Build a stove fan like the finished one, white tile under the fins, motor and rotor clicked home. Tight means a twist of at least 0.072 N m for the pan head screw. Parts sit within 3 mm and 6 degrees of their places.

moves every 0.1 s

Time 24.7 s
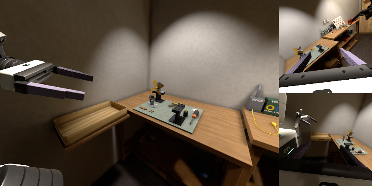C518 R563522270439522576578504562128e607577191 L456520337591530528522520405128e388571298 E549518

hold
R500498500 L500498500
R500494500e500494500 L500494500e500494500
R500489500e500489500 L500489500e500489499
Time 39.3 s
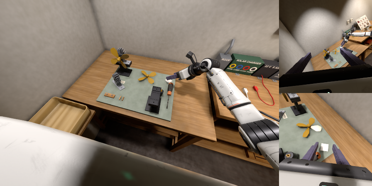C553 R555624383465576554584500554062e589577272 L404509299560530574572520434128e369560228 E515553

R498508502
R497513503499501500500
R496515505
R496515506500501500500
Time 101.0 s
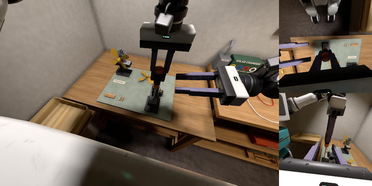C553 R532567315406523524525500597056e629560232 L517569322500600500402500518028e442500315 E515553

L500507501
L500508500
L500507500
L500505500
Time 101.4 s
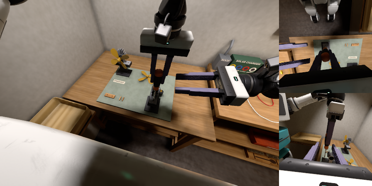C553 R532567315406523524525500597056e629560232 L517573322500600500402500518028e442501315 E515553

L500504501500500500500
L500504501500503500500
L500504501500518500500
L500504501500535500500
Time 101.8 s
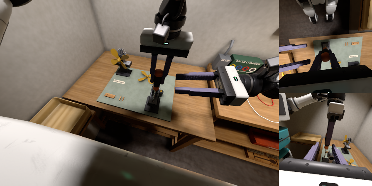C553 R532567315406523524525500597056e629560232 L517573322500600500404500528028e442502316 E515553

L500504501500543500500
R500500500 L500503500500542500500e499509504
L500503500500526500500
L500503500500510500500
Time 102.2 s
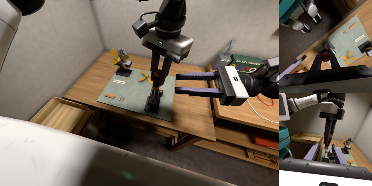C553 R532567315406523524525500597056e629560232 L517573322500600500432500573028e442505318 E515553

hold
hold
L500499500500492500500
L500496500500481500500
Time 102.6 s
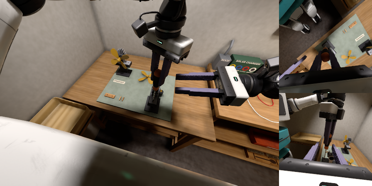C553 R532567315406523524525500597056e629560232 L517573322500600500433500574028e442505318 E515553

L500495500500465500500e499489495
L500497500500452500500e500486493
L500499500500446500500
L500499500500445500500
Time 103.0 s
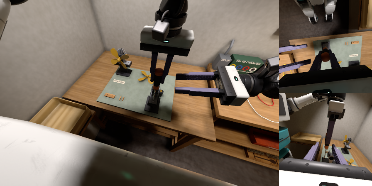C553 R532567315406523524525500597056e629560232 L517571322499600500401499515028e442500315 E515553

L500499500500445500500e501486493
L499500500500444500500
L500500500500444500500
L500500499500445500500e503486491
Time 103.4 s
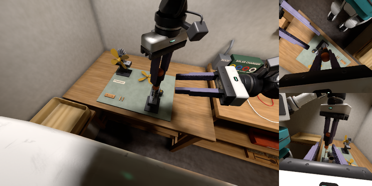C553 R532567315406523524525500597056e629560232 L517572322499600500423500436028e443495312 E515553

L500499500500445500500
L500499500500444500500
L500500500500444500500e505484488
L501500500500445500500
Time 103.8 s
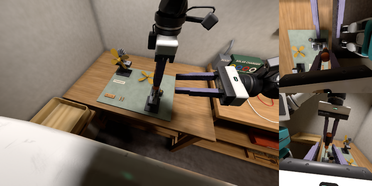C553 R532567315406523524525500597056e629560231 L517572322500600499496499400028e445488308 E515553

L501499500500445500500
L500499500500445500500
L500500500500445500500e509484484
L500500499500444501500
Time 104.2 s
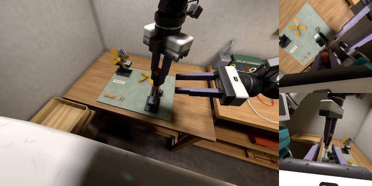C553 R532567315406523524525500597056e629560231 L517572322500600499571499429028e448482302 E515553

L500499500500444501500
L500500501500445500500e506491489
L500500501500445500500e501497497
L500500500500445500500e500500500
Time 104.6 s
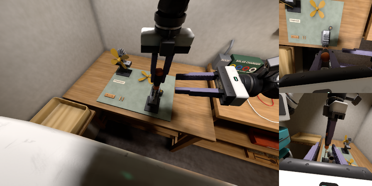C553 R532567315406523524525500597056e629560232 L517572322500600499600500495028e451478297 E515553

L500500500500445500500e501499498
L500500500500450500500e501499499
L500503500500476500500
L500506500500506500500
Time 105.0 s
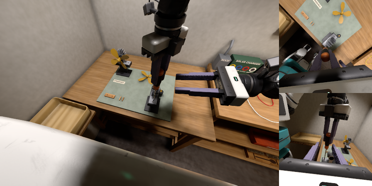C553 R532567315406523524525500597056e629560232 L517572322501600500577499564028e451478297 E515553

L500505500500531500500
L500505499500547500500
L500505500500554500500
L499505500499556500500
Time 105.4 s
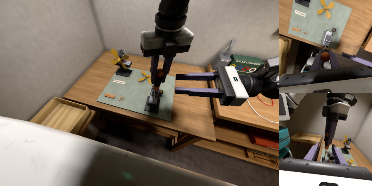C553 R532568315406523524525500597056e629560232 L517572322500600501600500509028e448483303 E515553

L499505500499556500500
L499505500500556500500
L499506499500556500500e495516512
L499506500499556500500e496515511
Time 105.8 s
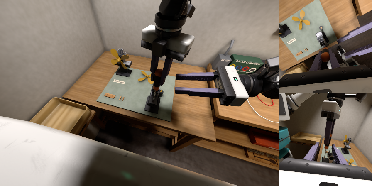C553 R532567315406523524525500597056e629560232 L517572322500600500581500441028e445489309 E515553

L499506501499556501500
L499506501500556500500
L498506500500556500500
L499506501500556500500
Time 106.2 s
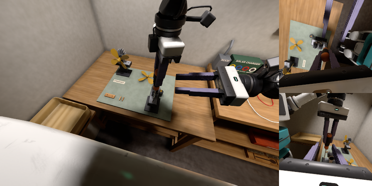C553 R532567315406523524525500597056e629560232 L517572322500600500501500400028e443496313 E515553

L499506501500556500500e498514508
L499506501500556500500e498512506
L500506501500556500500
L500506501500556500500
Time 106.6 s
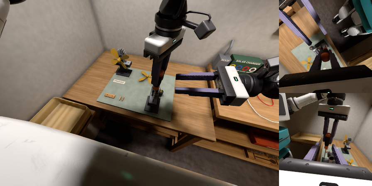C553 R532567315406523524525500597056e629560232 L517572322499600500427499431028e443501316 E515553

L500506501500555500500
L500506501500555499500e497512506
L500506501500556499500e497511505
L501506501500556499500e498510504
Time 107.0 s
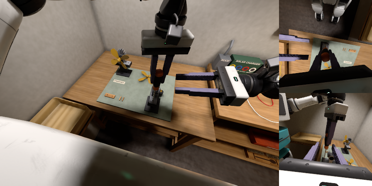C553 R532567315406523524525500597056e629560232 L517573322500600500400499506028e442506318 E515553

L500504501500556500500e498508503
L500504500500552500500e500507503
L500504500500533500500
L500504500500513500500
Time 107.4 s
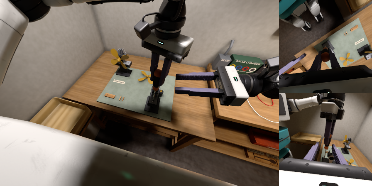C553 R532567315406523524525500597056e629560232 L517573322500600500425500566028e442508319 E515553

hold
hold
L500499501500492500500
L500496501500482500500
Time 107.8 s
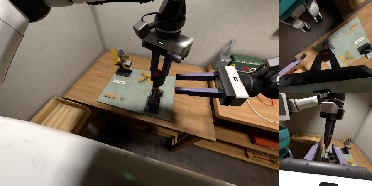C553 R532568315406523524525500597056e629560232 L517573322500600500425500566028e442508319 E515553

L500495500500466500500
L500497499500452500500
L500499500500446500500e500487494
L500500500500445500500
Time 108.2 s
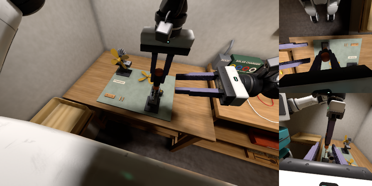C553 R532567315406523524525500597056e629560232 L517572322500600500402500518028e442504317 E515553

L500499500500445500500
L500500500500445500500e500487494
L500500500500444500500
L500500499500444500500
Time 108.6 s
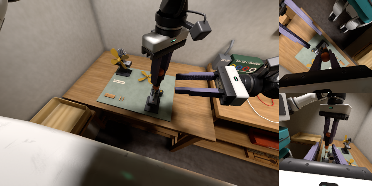C553 R532567315406523524525500597056e629560232 L517572322499600500428500431028e443499314 E515553

L500500499500445500500e501487492
L500499500500445500500
L500499500500444500500
L500500500500444500500e502485490
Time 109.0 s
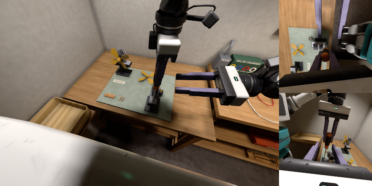C553 R532567315406523524525500597056e629560232 L517571322499600500503500400028e444493311 E515553

L500500499500445500500
L500499499500445500500
L500500500500445500500
L500500501500444500500e507483486
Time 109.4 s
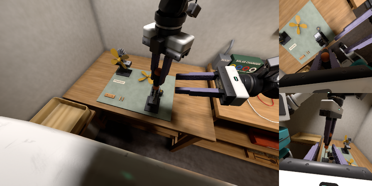C553 R532567315406523524525500597056e629560232 L517571322500600499569500427028e445487307 E515553

L501500500500444500500
L501499500500445500500
L500500500500445501500
L500500501500445501500
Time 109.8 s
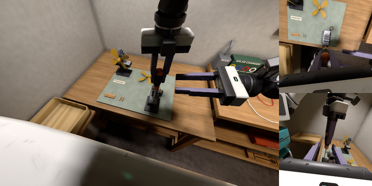C553 R532567315406523524525500597056e629560232 L517572322500600499600500502028e449480300 E515553

L500499501500445500500e507490488
L500500500500450500500e502496494
L499504500500476500500e498504505
L500506500500506500500e495509511
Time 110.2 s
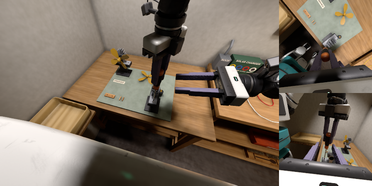C553 R532567315406523524525500597056e629560232 L517572322500600500572500569028e450479298 E515553

L500505500500532500500
L501503499500548500500
L500503500500555499500
L500502500499556499500
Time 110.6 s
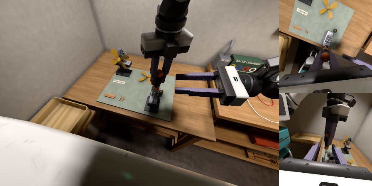C553 R532567315406523524525500597056e629560232 L517573322500600500599500515028e447484304 E515553

L500502500499556499500
L500502499499556500500e494515512
L500502499499556500500
L500502499499556500500
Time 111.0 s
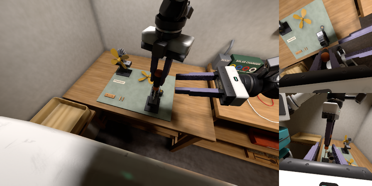C553 R532567315406523524525500597056e629560232 L517573322499600500577501437028e445491309 E515553

L499502500499556500500
L499502500499556500500e495514509
L499502500499556500500
L499502500499557500500
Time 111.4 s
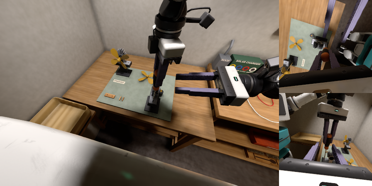C553 R532567315406523524525500597056e629560232 L517573322500600500505500400028e443497314 E515553

L499502500499557500500
L499502500500556500500e498512506
L499502500500556500500
L500502500500556500500
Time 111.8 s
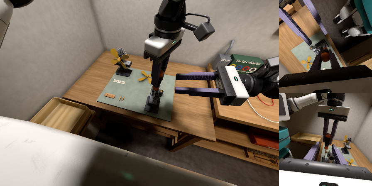C553 R532567315406523524525500597056e629560232 L517573322500600501429500430028e442502317 E515553

L500502500500556501500
L500502500500556500500e500509504
L500502501500556500500
L500502501500556500500e500505502
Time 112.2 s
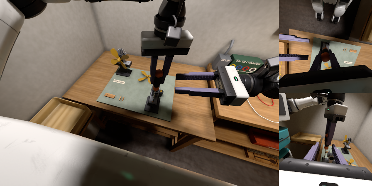C553 R532567315406523524525500597056e629560232 L517573322500600500400500495028e442507319 E515553

L500502500500556500500
L500502500500552500500
L500502500500533500500
L500502500500513500500
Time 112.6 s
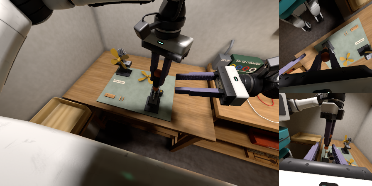C553 R532567315406523524525500597056e629560232 L517573322500600500427500568028e442510319 E515553

hold
hold
L500498500500492500500
L500495500500481500500
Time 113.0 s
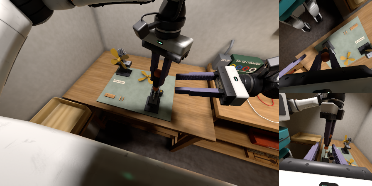C553 R532567315406523524525500597056e629560232 L517573322500600500427500569028e442510319 E515553

L500495500500465500500e500489496
L500498500500452500500e500487495
L500500500500446500500
L500500500500445500500
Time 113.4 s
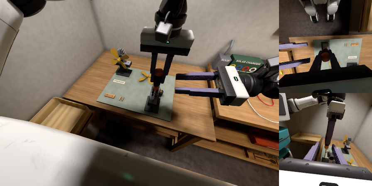C553 R532567315406523524525500597056e629560232 L517572322500600500400500507028e442505318 E515553

L500499500500445500500e500488495
L500499499500444500500
L500500499500444500500
L500500500500445500500e501487493
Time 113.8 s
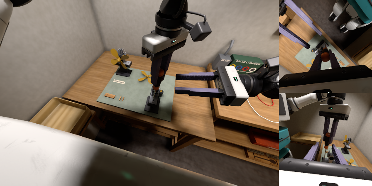C553 R532567315406523524525500597056e629560232 L517572322499600500428500431028e442501316 E515553

L500500500500445500500
L500499500500444500500
L500500500500444500500e502486491
L500500500500445500500
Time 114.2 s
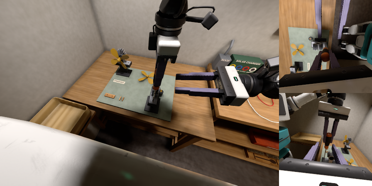C553 R532567315406523524525500597056e629560232 L517572322499600500503500400028e443495312 E515553

L500499500500445500500
L500499500500445500500
L500500500500444500500e505483488
L500500500500444500500
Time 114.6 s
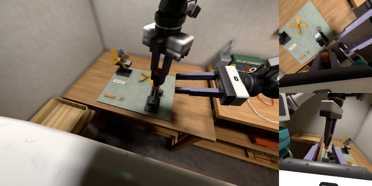C553 R532567315406523524525500597056e629560231 L517572322500600499576499435028e445488308 E515553

L501499500500445500500
L500500500500445500500
L500500500500445501500
L500499500500445501500e511484482
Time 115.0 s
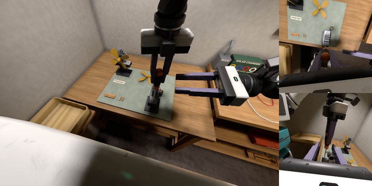C553 R532567315406523524525500597056e629560231 L517572322501600499600499503028e448482302 E515553

L501499500500444500500
L501500500500449500500e506492490
L500504500500476500500
L499507501500507500500
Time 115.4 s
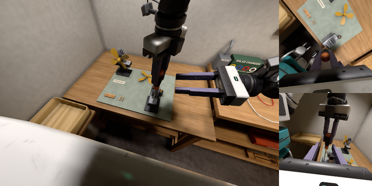C553 R532567315406523524525500597056e629560232 L517572322500600500572500570028e451478298 E515553

L500505500500532500500
L501503499500548500500
L500502500500555499500
L499502500499557499500
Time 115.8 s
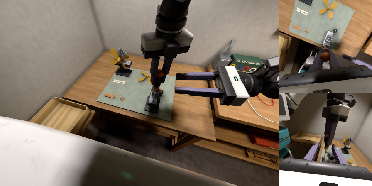C553 R532567315406523524525500597056e629560232 L517573322499600500599501515028e448483303 E515553

L500502500499557499500
L500502500499556500500
L500502500499556500500
L499502499499557499500e494515511
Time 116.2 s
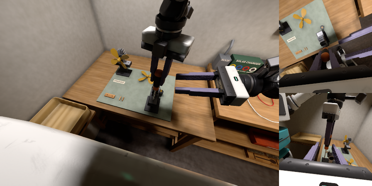C553 R532567315406523524525500597056e629560232 L517573322499600500577501437028e445491310 E515553

L499502499499557499500
L499502499499556500500
L500502500499556500500
L499502500499557500500e497514509
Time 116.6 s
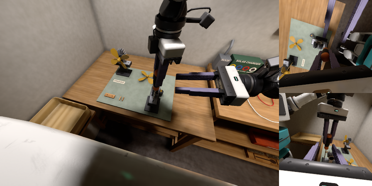C553 R532567315406523524525500597056e629560232 L517573322500600500505500400028e443497314 E515553

L499502500499557500500
L499502500500556500500
L499502500500556500500
L499502500500557500500e499512505
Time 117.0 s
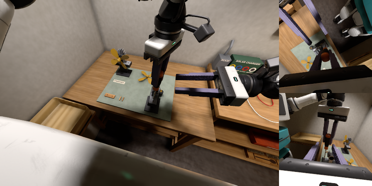C553 R532568315406523524525500597056e629560232 L517573322500600501429500429028e442503317 E515553

L500502500500557500500
L500502501500556500500
L500502501500556500500e500511505
L500502501500556500500e500505502
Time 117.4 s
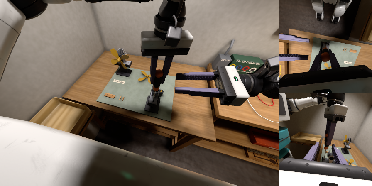C553 R532567315406523524525500597056e629560232 L517573322500600500400500505028e442507318 E515553

L500502500500557500500
L500502500500553500500
L500502500500533500500
L500502500500512500500
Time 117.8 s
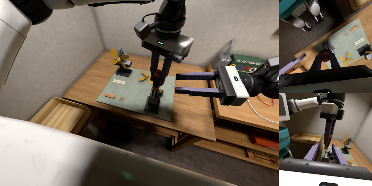C553 R532567315406523524525500597056e629560232 L517573322500600500426500568028e442510319 E515553

hold
hold
L500499500500493500500e499494498
L500495500500482500500
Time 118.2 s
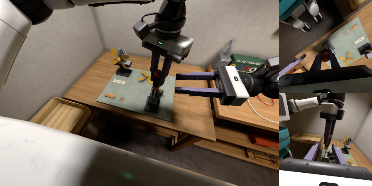C553 R532567315406523524525500597056e629560232 L517573322500600500425500566028e442509319 E515553

L500495500500466500500
L500498500500452500500
L500500500500446500500
L499499500500445500500e500487495
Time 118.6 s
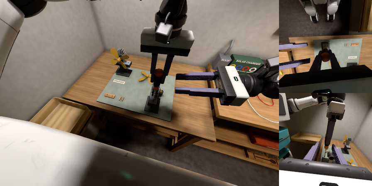C553 R532567315406523524525500597056e629560232 L517572322499600500400499508028e442505318 E515553

L500499500500444500500
L500499500500444500500
L500500500500445500500e500488493
L500500500500445500500
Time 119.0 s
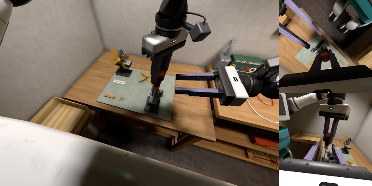C553 R532568315406523524525500597056e629560232 L517572322499600500421499439028e443500315 E515553

L500500500500444500500
L500499500500444500500e501485492
L500499500500445500500
L500500499500445500500
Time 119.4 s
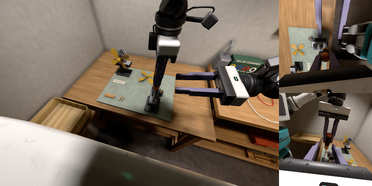C553 R532567315406523524525500597056e629560232 L517572322499600499503499400028e444494312 E515553

L500500499500445500500
L500500500500444500500e504484488
L501499500501444500500
L501499500501445500500
